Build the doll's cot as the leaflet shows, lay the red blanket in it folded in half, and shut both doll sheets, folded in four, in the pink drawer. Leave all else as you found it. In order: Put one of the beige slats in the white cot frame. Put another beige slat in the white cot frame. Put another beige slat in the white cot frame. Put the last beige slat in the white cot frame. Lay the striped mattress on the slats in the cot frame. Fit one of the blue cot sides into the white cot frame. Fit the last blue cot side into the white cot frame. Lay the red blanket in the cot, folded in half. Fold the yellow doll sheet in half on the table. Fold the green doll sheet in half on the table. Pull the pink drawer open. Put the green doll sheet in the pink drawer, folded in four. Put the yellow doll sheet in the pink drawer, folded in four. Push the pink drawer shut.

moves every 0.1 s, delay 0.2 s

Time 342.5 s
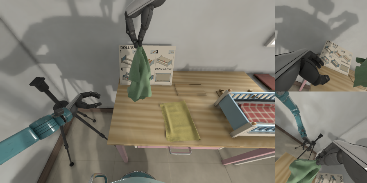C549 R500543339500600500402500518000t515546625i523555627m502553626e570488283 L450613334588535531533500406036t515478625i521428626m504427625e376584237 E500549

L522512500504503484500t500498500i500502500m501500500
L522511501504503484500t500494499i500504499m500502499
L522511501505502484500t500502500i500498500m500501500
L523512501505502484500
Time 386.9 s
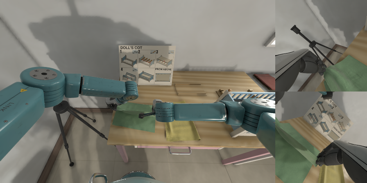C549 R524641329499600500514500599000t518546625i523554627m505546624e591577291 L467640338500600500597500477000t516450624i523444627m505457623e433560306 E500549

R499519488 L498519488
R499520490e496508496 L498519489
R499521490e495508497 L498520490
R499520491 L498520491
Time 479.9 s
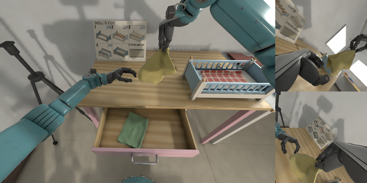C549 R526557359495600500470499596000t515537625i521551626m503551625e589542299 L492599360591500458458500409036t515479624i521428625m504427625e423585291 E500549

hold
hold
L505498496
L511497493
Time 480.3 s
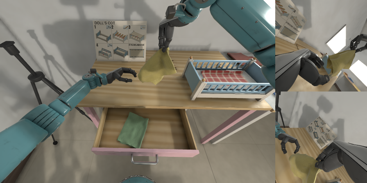C549 R526557359495600500470499595000t515537625i521551626m503551625e589542299 L492599360591500458458500409036t515479624i521428625m504427625e423585291 E500549

L513497492
L513497493
L513498493
L512499494
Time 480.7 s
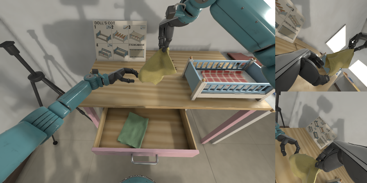C549 R526557359495600500470499595000t515537625i521551626m503551625e589542299 L496598358591500458458500409036t515479624i521428625m504427625e422587289 E500549

L512499494
L512500494
L512500495
L511500495
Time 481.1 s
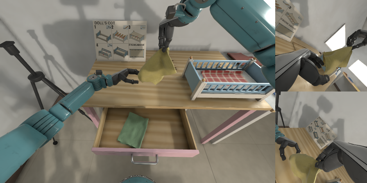C549 R526557359495600500470499595000t515537625i521551626m503551625e589542299 L501597355591500458458500409036t515479624i521428625m504427625e422589287 E500549

L507500497
hold
hold
L500499500
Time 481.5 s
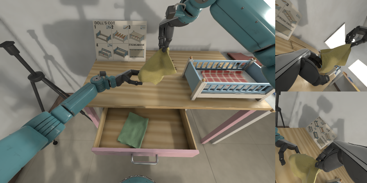C549 R526557359495600500470499595000t515537625i521551626m503551625e589542299 L505597353591500458458500409036t515479624i521428625m504427625e423590286 E500549

hold
hold
hold
hold
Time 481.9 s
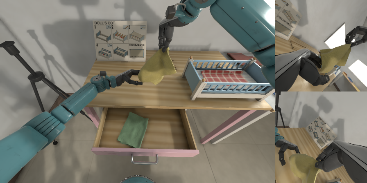C549 R526557359495600500470499595000t515537625i521551626m503551625e589542299 L505597353591500458458500409036t515479624i521428625m504427625e423590286 E500549

hold
Lt500495500i500505500m500505500
hold
Li500505500
Lt500496500i500505500m500505500
Lt500496500i500505500m500505500
Li500505500m500505500
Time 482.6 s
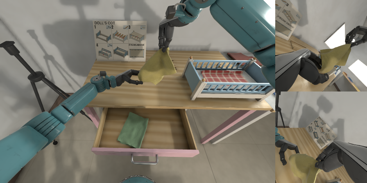C549 R526557359495600500470499596000t515537625i521551626m503551625e589542299 L505597353591500458458500409027t515474624i521433625m504432625e423590286 E500549

Lt500496500i500505500m500505500
Lt500496500i500505500m500505500
Lt500496500i500505500m500505500
Lt500496500i500505500m500505500
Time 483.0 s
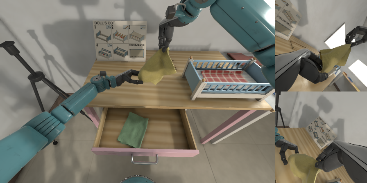C549 R526557359495600500470499596000t515537625i521551626m503551625e589542299 L505597353591500458458500409016t515470624i521439625m504438625e423590286 E500549

Lt500496500i500505500m500505500
Lt500496500i500505500m500505500
Lt500496500i500506500m500505500
Lt500496500i500506499m500505500
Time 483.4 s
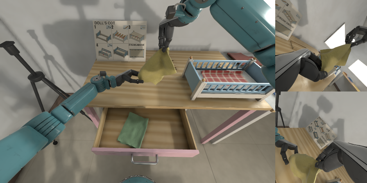C549 R526557359495600500470499595000t515537625i521551626m503551625e589542299 L505597353591500458458500409006t516465624i521445626m504445625e423590286 E500549

Lt499496500i500506499m500505500
Lt499495500i500505499m500505500
Lt500494500
Li499502499m500502499
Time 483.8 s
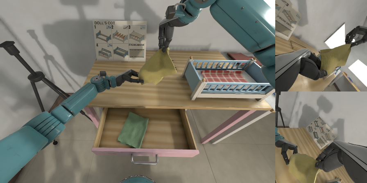C549 R526557359495600500470499595000t515537625i521551626m503551625e589542299 L505597353591500458458500409000t515463625i522449626m504449626e423590286 E500549

Lt502482494i498511496m501507497
Lt504469486i497520491m501511494
Lt506460479i496526486m501515492
hold
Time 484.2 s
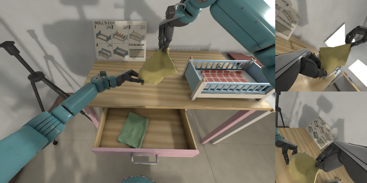C549 R526557359495600500470499595000t515537625i521551626m503551625e589542299 L505597353591500458458500409000t514462626i521450625m504452626e423590286 E500549

hold
hold
Lm501514491
Lt506463480
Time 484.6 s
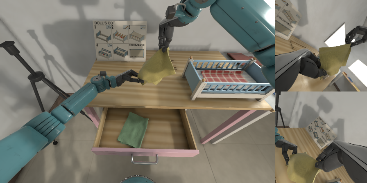C549 R526557359495600500470499595000t515537625i521551626m503551625e589542299 L505597353591500458458500409000t514460625i522452625m504452627e423590286 E500549

hold
hold
hold
hold
